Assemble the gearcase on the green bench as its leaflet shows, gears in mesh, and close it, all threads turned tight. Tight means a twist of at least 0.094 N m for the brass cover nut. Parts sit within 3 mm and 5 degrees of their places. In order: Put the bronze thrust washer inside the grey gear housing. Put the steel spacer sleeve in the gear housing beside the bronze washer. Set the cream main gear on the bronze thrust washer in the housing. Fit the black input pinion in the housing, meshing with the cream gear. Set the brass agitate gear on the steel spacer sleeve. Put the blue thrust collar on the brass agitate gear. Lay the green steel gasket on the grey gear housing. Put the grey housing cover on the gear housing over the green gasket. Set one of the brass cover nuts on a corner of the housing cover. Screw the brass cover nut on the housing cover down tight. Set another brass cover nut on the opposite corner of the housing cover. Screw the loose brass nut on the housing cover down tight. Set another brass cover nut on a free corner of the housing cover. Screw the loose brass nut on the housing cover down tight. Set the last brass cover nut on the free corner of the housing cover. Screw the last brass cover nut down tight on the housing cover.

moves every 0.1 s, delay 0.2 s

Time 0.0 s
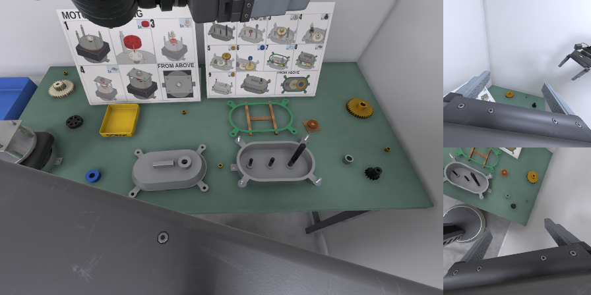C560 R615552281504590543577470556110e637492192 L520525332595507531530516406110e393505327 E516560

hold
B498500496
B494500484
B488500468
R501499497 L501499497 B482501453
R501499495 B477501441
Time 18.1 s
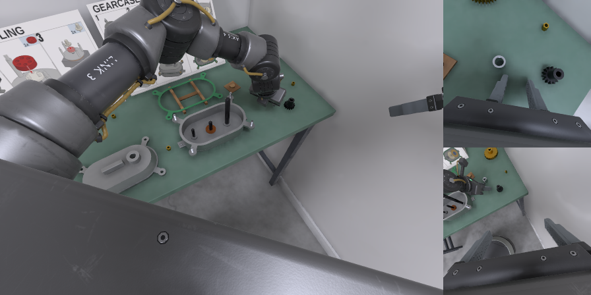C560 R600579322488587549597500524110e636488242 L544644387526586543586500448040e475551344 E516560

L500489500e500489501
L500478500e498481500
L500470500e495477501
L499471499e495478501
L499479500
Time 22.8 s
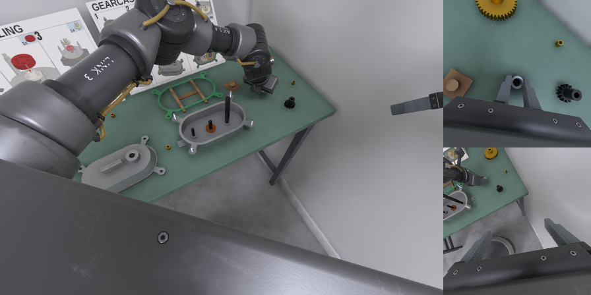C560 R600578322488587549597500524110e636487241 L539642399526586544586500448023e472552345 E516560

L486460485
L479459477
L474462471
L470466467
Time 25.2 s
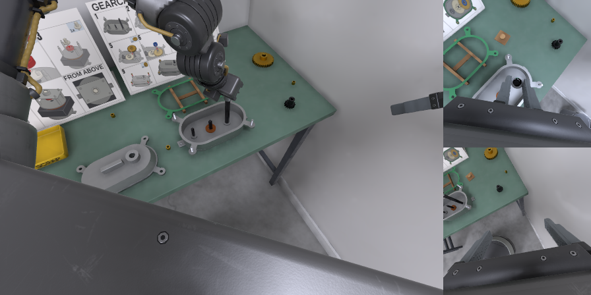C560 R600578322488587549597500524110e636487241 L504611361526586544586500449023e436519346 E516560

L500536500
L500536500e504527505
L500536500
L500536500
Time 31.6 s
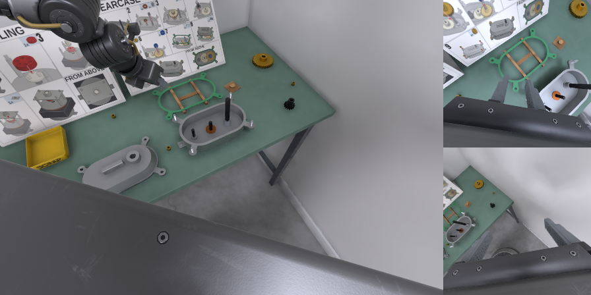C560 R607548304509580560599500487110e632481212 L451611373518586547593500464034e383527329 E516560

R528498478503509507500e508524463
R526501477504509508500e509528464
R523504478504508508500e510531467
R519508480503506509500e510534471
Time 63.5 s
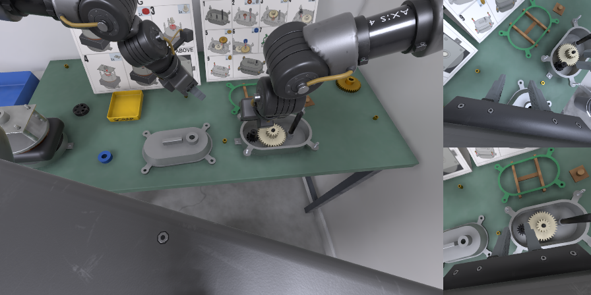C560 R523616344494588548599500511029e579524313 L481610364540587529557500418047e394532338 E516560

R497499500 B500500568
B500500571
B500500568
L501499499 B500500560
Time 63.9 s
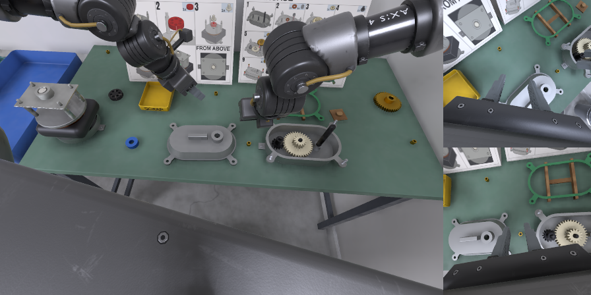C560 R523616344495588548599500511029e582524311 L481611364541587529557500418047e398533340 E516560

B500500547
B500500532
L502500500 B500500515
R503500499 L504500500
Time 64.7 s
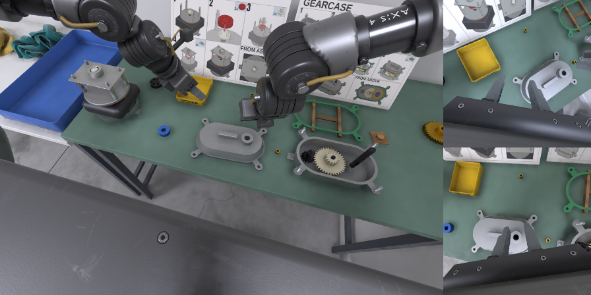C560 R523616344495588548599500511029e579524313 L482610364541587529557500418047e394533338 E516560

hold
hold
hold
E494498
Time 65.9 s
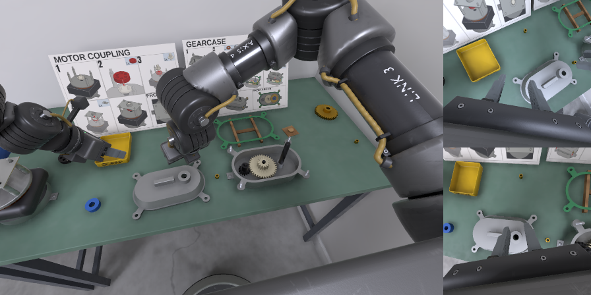C550 R463619337471588538579500561029e527527339 L417613332520587546592500460047e356536265 E484550

hold
hold
hold
hold
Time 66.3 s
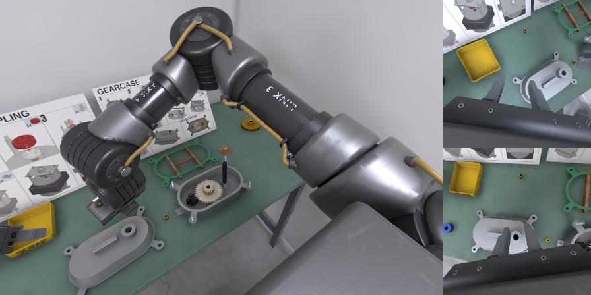C544 R432621318460588527556500583029e492529341 L390616300505587550600500490047e353538217 E466544

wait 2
R503500503
R514500518500503500500
R527501536500505500500
R536502547500507500500
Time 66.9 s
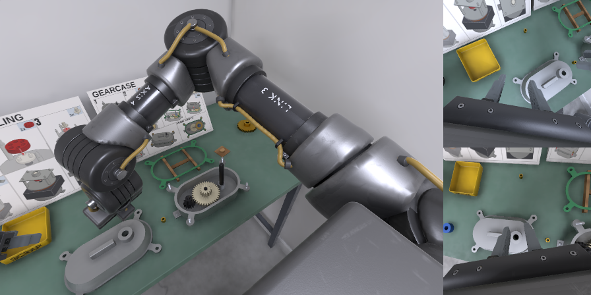C543 R431621318460588526555500584029e491529341 L389616298504587550600500492047e353538215 E466544

R538502550500507501500
R538502550500507500500e548502526
R537502548500507500503e550500523
R536502548500507500500
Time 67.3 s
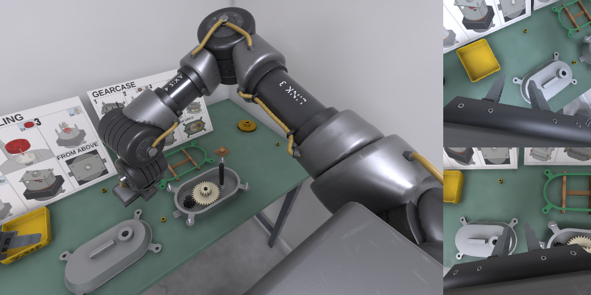C543 R444621336462588530562500578029e510531354 L389616298504587550600500492047e353538215 E466544

R536502548501507500505
R538502549501507500500
R538502549500507500500
R537503548500507501500
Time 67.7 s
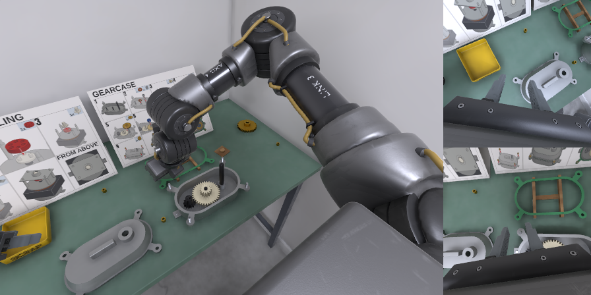C543 R458622355465587534569500572034e531532362 L389616298504587550600500492047e353538215 E466544

R537503548500507500505e548507506
R537503548501507500500e544505503
R537502548501507500500e541505501
R537503548501507500500e540506499
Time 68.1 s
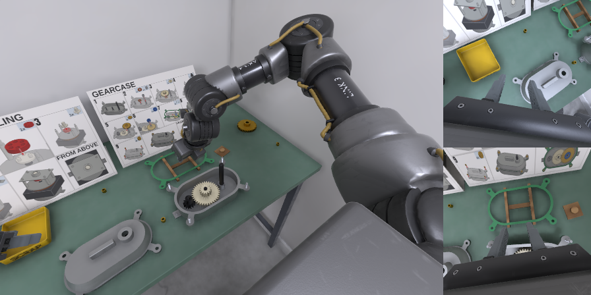C543 R471623372468587536575500566039e546535364 L389616298504587550600500492047e353538215 E466544

R537503548500507500504e535507498
R537504548500507500500e532507497
R537503548500507501500e528507497
R537504548501507500500
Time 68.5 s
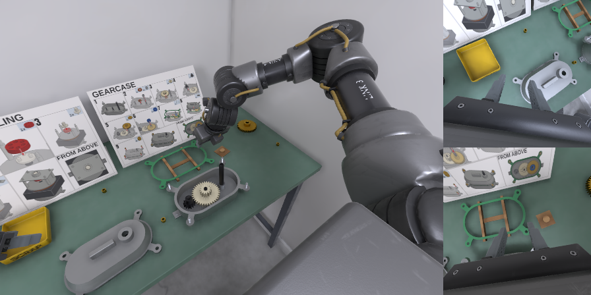C543 R485625391471587540581500559043e561537364 L389616298504587550600500492047e353538215 E466544

R538504548501508500504
R537504548501507500500
R537505548500507500500
R537505548501507500500
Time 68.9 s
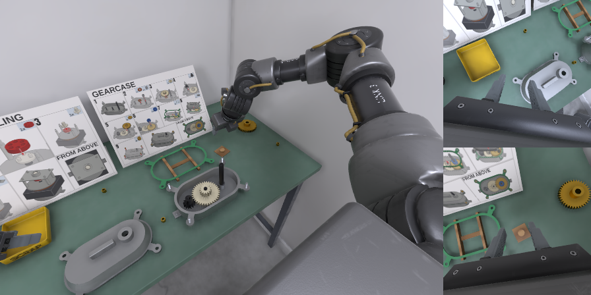C543 R499626410475587542586500551047e570540363 L389615298504587550600500492047e353538215 E466544

R536506547501507500500e500507501
R537507547501507500500e496508502
R536508548501507500500e492513503
R536513546501508500500e489523504
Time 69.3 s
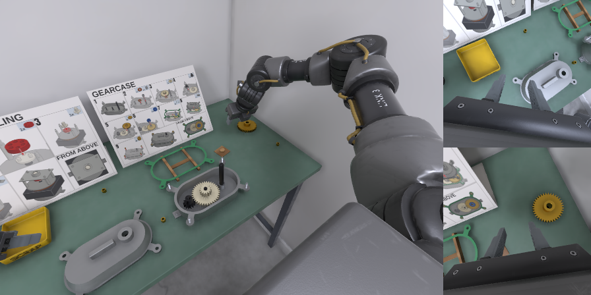C543 R514628429479587545591500542047e573544363 L389615298504587550600500492047e353538215 E466544

R532517542501507501500e484525504
R521514527
R508505511501502500500
hold
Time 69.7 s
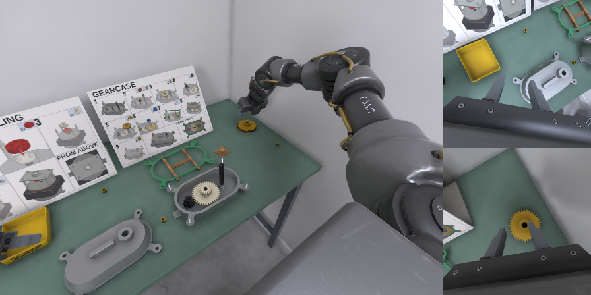C543 R528634449483587547594500533047e567552365 L389616298504587550600500492047e353538215 E466544

hold
R499499499500500500500
hold
hold
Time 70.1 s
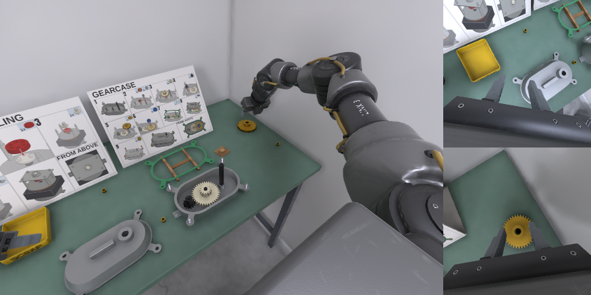C543 R529635450484586548595500532047e567553365 L389616298504587550600500492047e353538215 E466544

R499514500
R498526498
R498531498499500500500
R499524500
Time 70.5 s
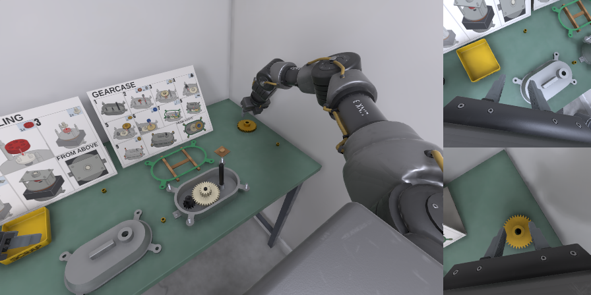C543 R529636450484586548595500532047e567553365 L389616298504587550600500492047e353538215 E466544

R500515500
R500508499
hold
hold
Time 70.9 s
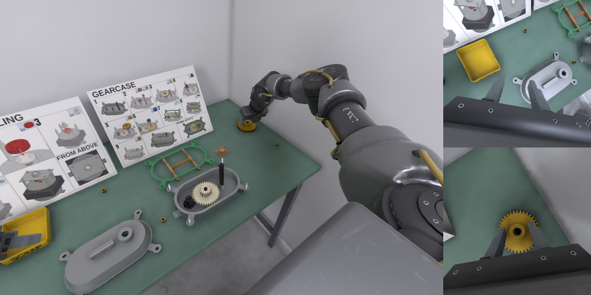C543 R529646449484587547595500532047e564560365 L389616298504587550600500492047e353538215 E466544

hold
R500500500500500500460
R500500500500500500460
R500500500500500500460
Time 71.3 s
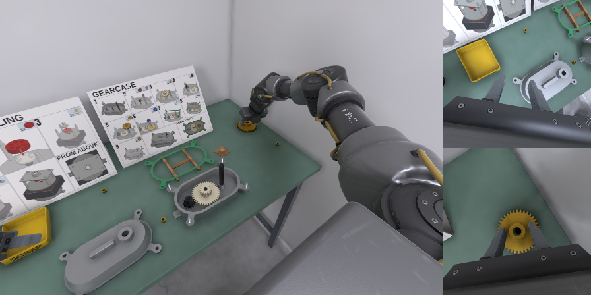C543 R529647450484587547595500532047e564560365 L389616298504587550600500492047e353538215 E466544

R500500500500500500462
hold
hold
hold
hold
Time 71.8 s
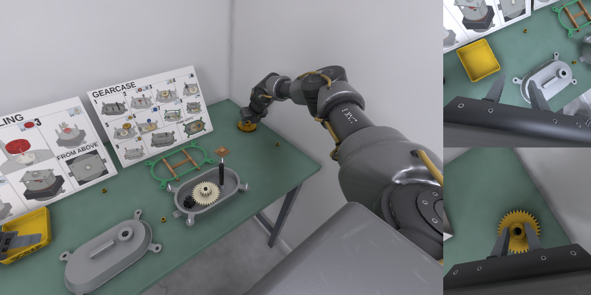C543 R529647450484587547595501532032e563560365 L389616298504587550600500492047e353538215 E466544

R500488500
R499475497
R495461487501497500500
R490456472501494500500
R486460458501491501500
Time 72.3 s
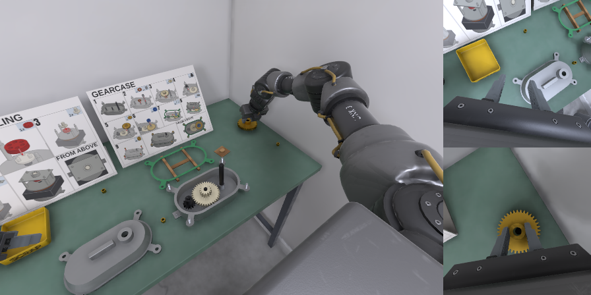C544 R528640447484587546594500533032e567555364 L389616298504587549600500492047e353538214 E466544

R483466452500490501500
R482473448500490501500e530480490
R480474448500490500500
R480476446500490500500
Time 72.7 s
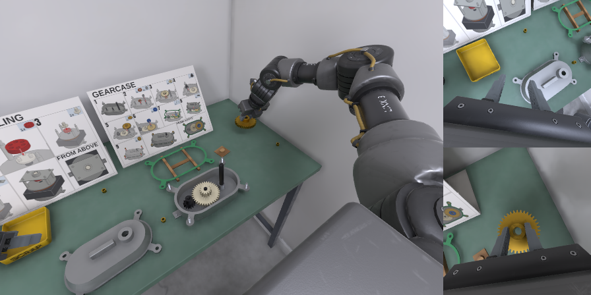C543 R523629433479587545590500543032e578548362 L389616298504587550600500492047e353538215 E466544

R480476445500490500500
R481478445500490501500
R480479445500490501500
R481481445500490501500e507490495
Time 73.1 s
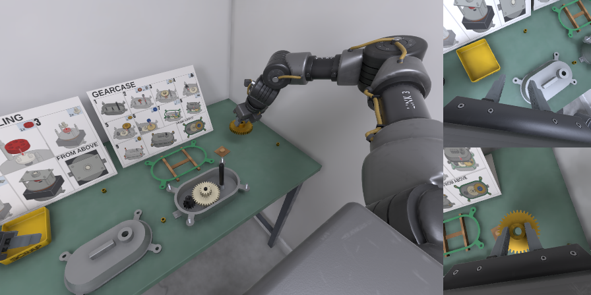C543 R517620412474587542584500554032e587542358 L389616298504587550600500492047e353538215 E466544

R480481445500490500500e502487497
R480481444500490500500e497487499
R479482443500490500500e492487501
R479485442500490501500e488487502
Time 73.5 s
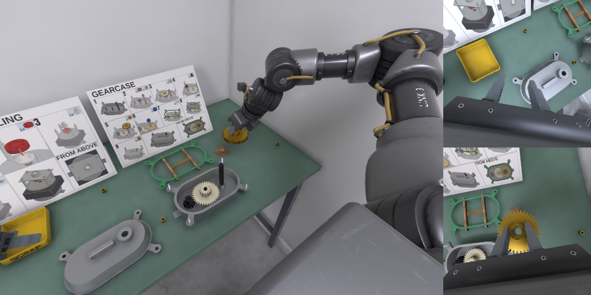C543 R510614391468587538576500564032e591538356 L389616298504587550600500492047e353538215 E466544

R480487443500490501500e484485503
R480494444500490500500e478486506
R482500448500490500500e474489507
R488503465
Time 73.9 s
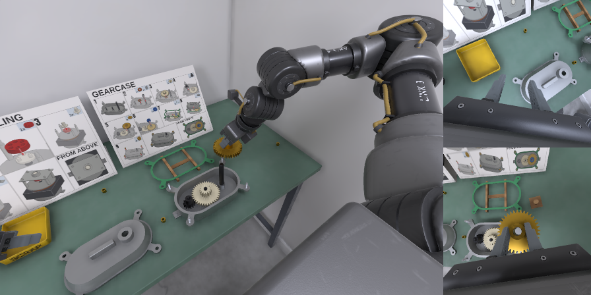C543 R502609370463587533567500574032e587533357 L389616298504587550600500492047e353538215 E466544

R495500484
hold
hold
hold
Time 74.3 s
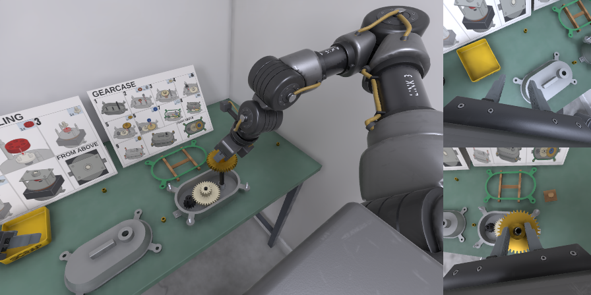C543 R499610358461587531562500578032e580530359 L389615298504587550600500492047e353538215 E466544

R499502499500499501500
R499506499
R500509499
R501509499
